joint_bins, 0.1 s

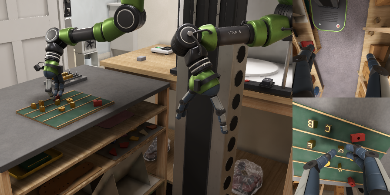R joints 66 -3 83 37 -84 79, 271 -510 55, -5 -3 -100, -87 -49 6, 22, tips 0 -20 146, 12 19 146, -12 19 147. L joints -35 -32 118 -34 -109 -60, 224 189 139, 0 0 -100, 0 100 0, 126, tips 0 75 145, 12 -74 147, -12 -74 147. Torso joints 838. Base. Camera 955 643 533, -69 -63 -36, -68 74 0

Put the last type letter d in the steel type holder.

128 128 129 128 128 128 45 128 128 128 128 128 128 128 128 128 128 128 128 128 128 128 255 128 128 128 128 128 128 128 128 128 128 128 128 128
